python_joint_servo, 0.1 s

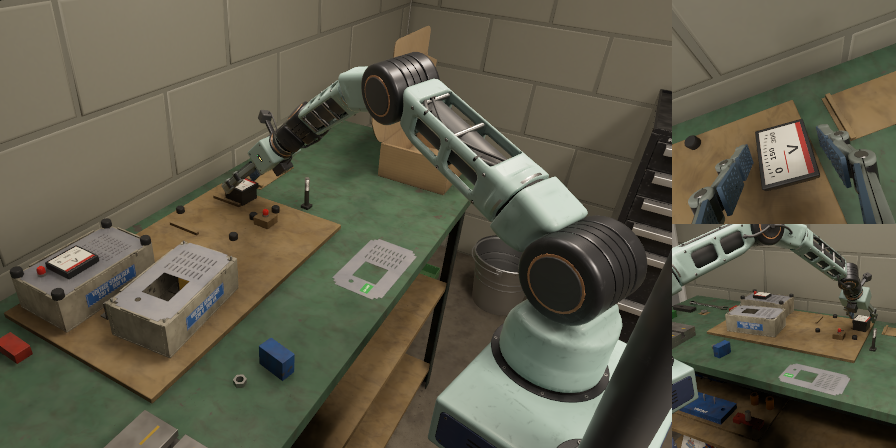R joints 11 66 -8 59 61 23 111, 850 -148 66, 69 8 -72, 11 -99 0, 78. Torso joints 398. Base. Camera -85 584 691, 55 -64 -53, -74 -67 5
arm.servo_j([0.194, 1.154, -0.147, 1.028, 1.071, 0.403, 1.936])
arm.gripper.move(0.078)
torso.move(0.398)
base.move(0.000, 0.000, 0.000)

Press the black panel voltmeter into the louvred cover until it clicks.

arm.servo_j([0.194, 1.155, -0.147, 1.026, 1.072, 0.403, 1.936])
